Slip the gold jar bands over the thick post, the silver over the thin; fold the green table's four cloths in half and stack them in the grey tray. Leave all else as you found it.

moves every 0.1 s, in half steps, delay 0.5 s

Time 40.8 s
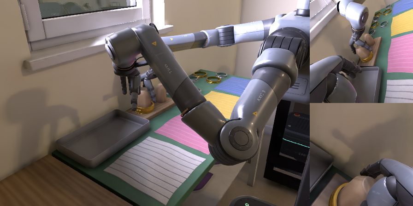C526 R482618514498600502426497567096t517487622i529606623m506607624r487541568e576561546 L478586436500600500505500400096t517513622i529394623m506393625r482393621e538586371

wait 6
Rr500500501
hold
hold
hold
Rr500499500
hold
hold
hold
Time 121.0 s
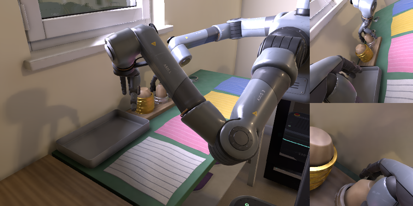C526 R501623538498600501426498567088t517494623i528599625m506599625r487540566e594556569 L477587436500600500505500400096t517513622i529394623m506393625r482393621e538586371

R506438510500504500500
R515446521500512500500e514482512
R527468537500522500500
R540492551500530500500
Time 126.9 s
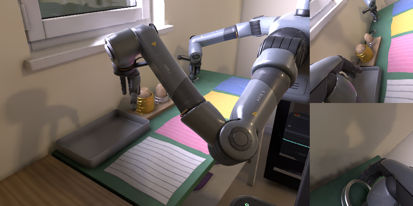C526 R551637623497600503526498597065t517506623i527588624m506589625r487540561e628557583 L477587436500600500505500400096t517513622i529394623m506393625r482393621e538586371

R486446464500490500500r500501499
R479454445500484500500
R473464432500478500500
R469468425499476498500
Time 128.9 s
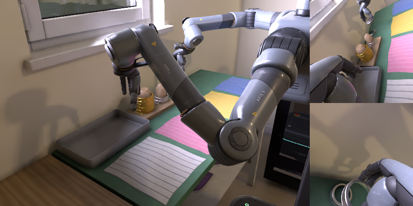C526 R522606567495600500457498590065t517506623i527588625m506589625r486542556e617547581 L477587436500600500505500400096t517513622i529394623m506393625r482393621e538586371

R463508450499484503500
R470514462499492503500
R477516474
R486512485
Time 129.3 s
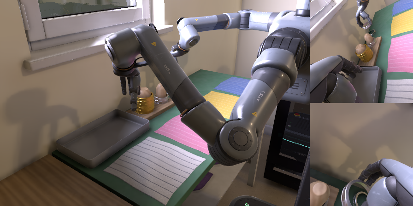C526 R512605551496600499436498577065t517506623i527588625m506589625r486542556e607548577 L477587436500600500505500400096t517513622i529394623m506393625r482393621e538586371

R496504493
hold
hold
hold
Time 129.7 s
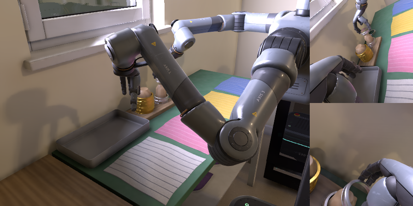C526 R503606540496600499426498567065t517506623i527588625m506589625r486542556e599549573 L477587436500600500505500400096t517513622i529394623m506393625r482393621e538586371

R500502500
R500508500
R500510500
R500510500
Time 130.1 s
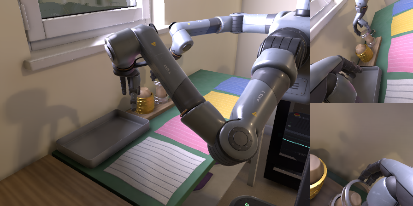C526 R501608538495600498426498567065t517506623i527588625m506589625r486542556e597550571 L477587436500600500505500400096t517513622i529394623m506393625r482393621e538586371

R502512499
R502512499
R500510500
R500510500
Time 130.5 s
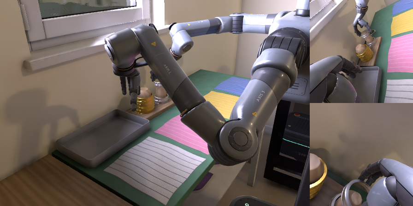C526 R501609538495600498426498567065t517506623i527588625m506589625r486542556e597551571 L477587436500600500505500400096t517513622i529394623m506393625r482393621e538586371

R500512500
R500512500
R500510500
R500510500
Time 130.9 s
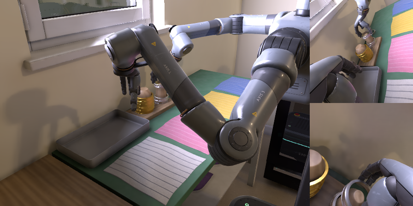C526 R501611538495600498426498567065t517506623i527588625m506589625r486542556e597552571 L477587436500600500505500400096t517513622i529394623m506393625r482393621e538586371

R501510502
R501512502
R500512500
R502510499500498500500
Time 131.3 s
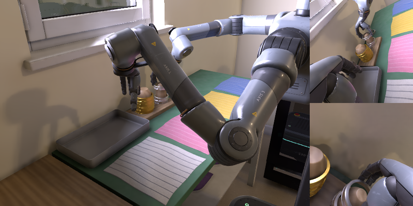C526 R501614538495600498426498567065t517506623i527588625m506589625r486542556e597553571 L477587436500600500505500400096t517513622i529394623m506393625r482393621e538586371

R502510499
R500510500
R500512500
R500512500
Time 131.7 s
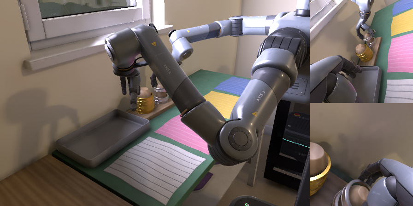C526 R501616538495600498426498567065t517506623i527588625m506589625r486542556e596554571 L477587436500600500505500400096t517513622i529394623m506393625r482393621e538586371

R500510500
R500510500
R502510499
R502510499
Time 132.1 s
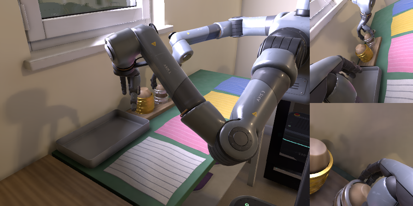C526 R501619538495600498426498567065t517506623i527588625m506589625r486542556e596555571 L477587436500600500505500400096t517513622i529394623m506393625r482393621e538586371

R500510500
R500508500
hold
hold
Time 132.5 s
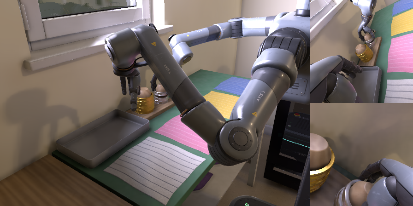C526 R501621538495600498425498567065t517506623i527588625m506589625r486542556e596556570 L477587436500600500505500400096t517513622i529394623m506393625r482393621e538586371

hold
Rt501506500i500497500m500497500
Rt500501500i500499500m500499500
Rt500499500i500501500m500501500
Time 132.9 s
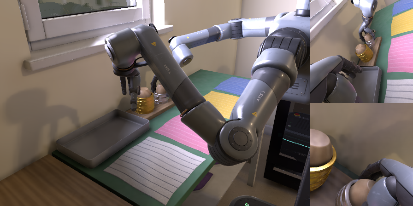C526 R501623538495600498425498567065t517506623i527588625m506589625r486542556e596557570 L477587436500600500505500400096t517513622i529394623m506393625r482393621e538586371

Rt500499500i500502500m500502500
Rt500498500i500503500m500503500
Rt500498500i500503500m500503500
Rt500492500i501507500m500507500r500499503
Rt500491500i501508500m500508500r500499505
Rm500506500r500499505
Ri500502500m500502500r500499506
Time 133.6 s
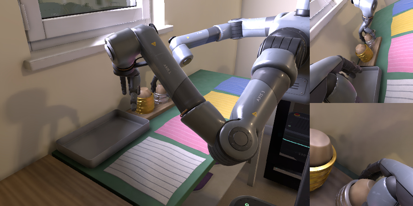C526 R501623538495600498425498567069t517504623i527589624m506590625r486542556e596557570 L477587436500600500505500400096t517513622i529394623m506393625r482393621e538586371

R500500500r500499505
Rr500499504
hold
Rr500500501
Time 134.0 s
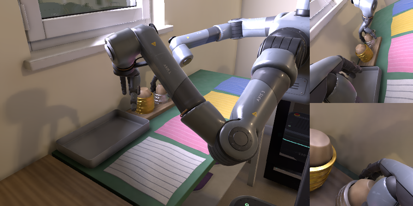C526 R501623538495600498426498567083t517498623i528597625m506597625r487541559e596557570 L477587436500600500505500400096t517513622i529394623m506393625r482393621e538586371

Rr500500501
hold
hold
R500486500
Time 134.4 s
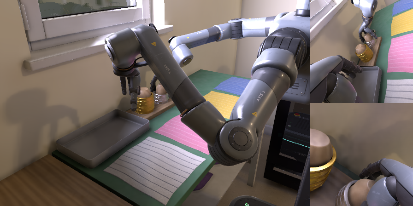C526 R501623538495600498426498567088t517494623i528599625m506599625r487540566e596557570 L477587436500600500505500400096t517513622i529394623m506393625r482393621e538586371

R500468500e501494502
R500450500
R503442501
R503438505500504500500
R506446510500512500500
R510468517500522500500
R515486526500530500500
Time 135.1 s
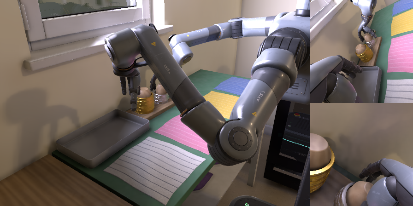C526 R501620538495600498426497567088t517494623i528599625m506599625r487540567e597556570 L477587436500600500505500400096t517513622i529394623m506393625r482393621e538586371

R519498531500532500500
R520502530500532500500
R520506530502534499500
R520504530502534499500
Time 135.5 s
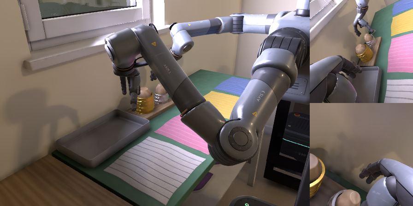C526 R502607539495600498428497570088t517494623i528599625m506599625r487540567e597550572 L477587436500600500505500400096t517513622i529394623m506393625r482393621e538586371

R519502528500534500500
R519502528500534500500
R520504530500534500500
R519506531500532500500
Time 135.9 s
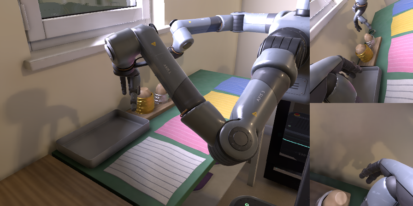C526 R506605545494600499447498585088t517494623i528599625m506599625r487540567e598549572 L477587436500600500505500400096t517513622i529394623m506393625r482393621e538586371

R515514537500532500500
R513522546502534499500
R510534555502534499500
R507542559500534500500e497526495
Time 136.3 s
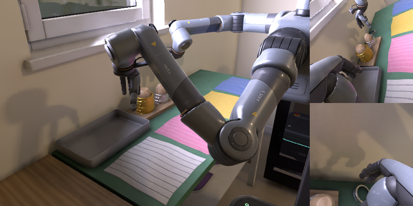C526 R510606552494600501471498596088t517494623i528599625m506599625r487540567e598550572 L477587436500600500505500400096t517513622i529394623m506393625r482393621e538586371

R507544559500532500500e496530493
R505544555500530500500
R505546544500520500500
R505546527501510502500
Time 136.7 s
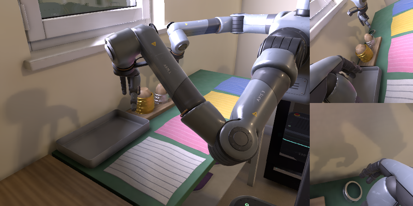C526 R514609560495600502496498600088t517494623i528599625m506599625r487540567e598551572 L477587436500600500505500400096t517513622i529394623m506393625r482393621e538586371

R506540517
R503528510
R502516503
hold
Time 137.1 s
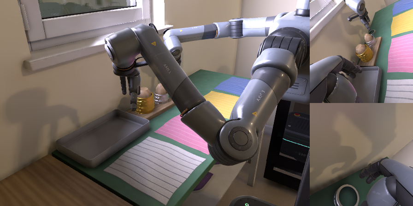C526 R515619573496600503522498598088t517494623i528599625m506599625r487540567e597557570 L477586436500600500505500400096t517513622i529394623m506393625r482393621e538586371

hold
hold
R500506500
R498516501
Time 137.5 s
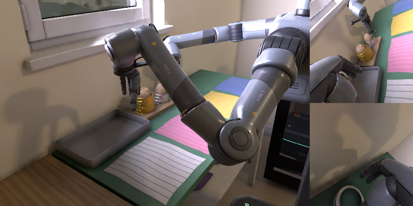C526 R516628578495600503526498596088t517494623i528599625m506599625r487540567e597560570 L477587436500600500505500400096t517513622i529394623m506393625r482393621e538586371

R498524501
R500524500
R500524500
R500522500
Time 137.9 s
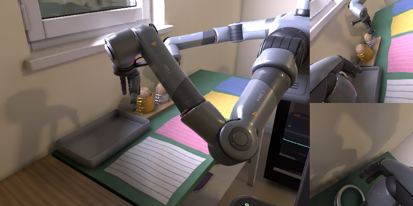C526 R516629578495600503526498597088t517494623i528599625m506599625r487540567e597561570 L477587436500600500505500400096t517513622i529394623m506393625r482393621e538586371

R500516500
R500510500
R500506500
hold
